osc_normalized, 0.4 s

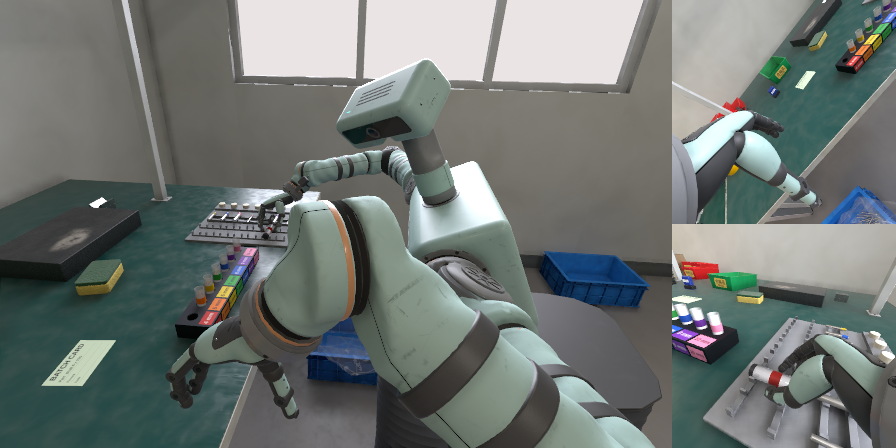R 583 -220 26, -6 64 -76, 99 10 0, 14, tips 13 21 104, 13 58 105, 5 36 62. L 355 433 194, 0 0 -100, -100 0 0, 81, tips 13 10 103, 18 -89 104, 3 -90 105. Base. Camera 224 648 494, 17 -88 -44, -98 -19 1

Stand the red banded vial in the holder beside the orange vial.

[0.000, 0.000, 0.000, 0.000, 0.000, 0.000, 0.85, -0.005, 0.028, 0.000, 0.001, -0.035, 0.000, 0.000, 0.000, 0.000, 0.000, 0.000, 0.000, 0.000, 0.000, 0.000, -1.00, 0.000, 0.000, 0.000, 0.000, 0.000, 0.000, 0.000, 0.000, 0.000, 0.000, 0.000, 0.000]
